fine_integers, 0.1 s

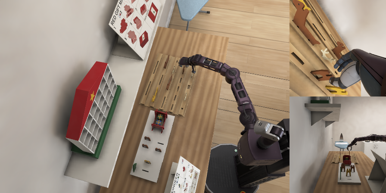R 397 -698 113, -9 -25 -96, 95 -32 0, 23, tips 13 22 104, 18 57 105, 3 57 105, -10 58 103, -23 59 92. Base. Camera 577 332 1794, 7 -42 -90, -100 1 -8
39692,-69832,11329,24176,17265,-3254,2264,1264,2156,10442,1802,5695,10534,322,5664,10515,-1042,5800,10256,-2328,5926,9153,0,0,0

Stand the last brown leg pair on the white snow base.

39675,-69843,9707,24170,17271,-3260,2292,1287,2118,10439,1805,5689,10536,316,5638,10546,-1044,5852,10259,-2315,5985,9177,2,3,0
